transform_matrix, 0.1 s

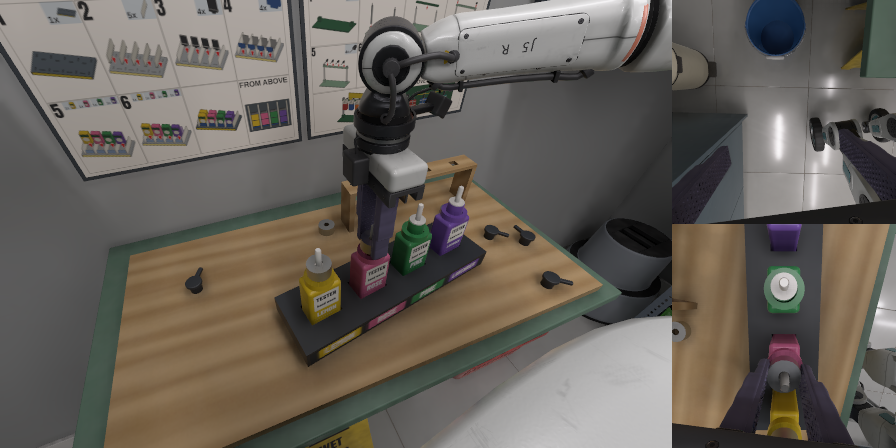R 401 -273 166, 0 0 -100, -99 15 0, 35. L 250 360 98, 0 0 -100, 0 -100 0, 128. Base. Head -32 42. Camera 141 -44 506, 63 -40 -67, -53 -85 0
right matrix: -0.155 -0.988 -0.002 0.401 -0.988 0.155 -0.004 -0.273 0.005 0.001 -1.000 0.166; gripper: 0.035
left matrix: 1.000 0.000 0.001 0.250 0.000 -1.000 -0.001 0.360 0.001 0.001 -1.000 0.098; gripper: 0.128
base: 0.000 0.000 0.000
head: -0.559 0.729

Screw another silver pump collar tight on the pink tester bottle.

right matrix: -0.421 -0.907 0.002 0.402 -0.907 0.421 0.003 -0.273 -0.004 -0.001 -1.000 0.165; gripper: 0.050
left matrix: 1.000 0.000 0.000 0.250 0.000 -1.000 0.000 0.360 0.000 0.000 -1.000 0.098
